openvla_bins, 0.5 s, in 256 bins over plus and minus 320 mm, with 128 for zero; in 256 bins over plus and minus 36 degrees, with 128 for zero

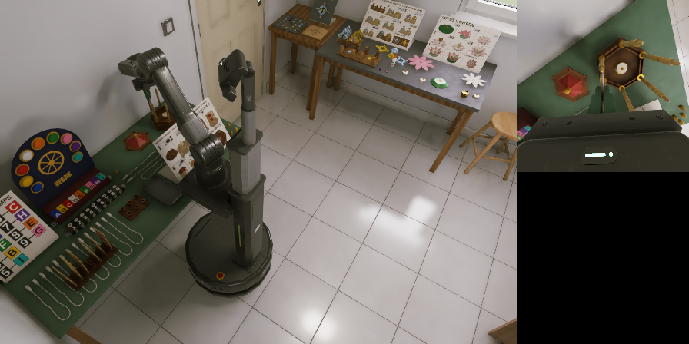R -619 -424 1932, 0 63 78, 86 -39 32, 3. Base. Camera 1469, 1 -62 -78

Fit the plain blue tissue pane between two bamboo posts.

128 137 140 128 128 128 0 128 128 128
